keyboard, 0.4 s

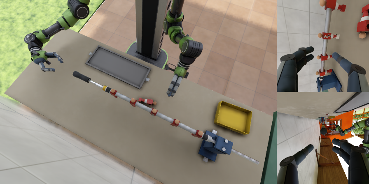R -476 743 444, 89 0 -45, 45 0 89, 49, tips 0 -33 146, 12 32 147, -12 32 147. L 160 713 259, -43 28 -86, 13 96 25, 48, tips 0 33 146, 12 -32 147, -12 -32 147. Base. Camera 889, -1 94 35, 100 1 0

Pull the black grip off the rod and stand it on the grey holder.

R> d83 f13 s40 x3 thumb 0 -3 1 index 0 2 1 middle 0 2 1 L> a29 f27 s65 i8 l4 x9 thumb 0 -2 0 index 0 1 0 middle 0 1 0
